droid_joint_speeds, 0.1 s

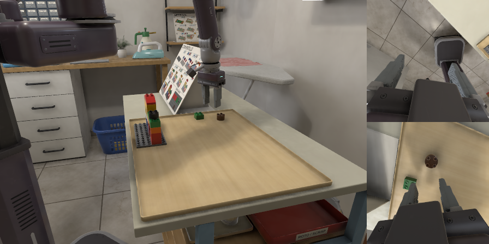R joints 14 66 9 88 1 13 1, 489 -293 82, 8 -2 -100, -27 -96 -1, 46. L joints 12 5 43 91 0 41 -28, 411 262 311, -1 0 -100, -27 -96 0, 94. Torso joints 835. Base. Camera -341 -677 362, 79 49 -37, 52 -85 -2

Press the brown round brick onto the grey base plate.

[0.08, 0.50, -0.18, -0.67, -0.12, 0.32, 0.67, 0.51, 0.00, 0.00, 0.00, 0.00, 0.00, 0.00, 0.00, 0.00, 0.000, 0.000, 0.000, 0.00]
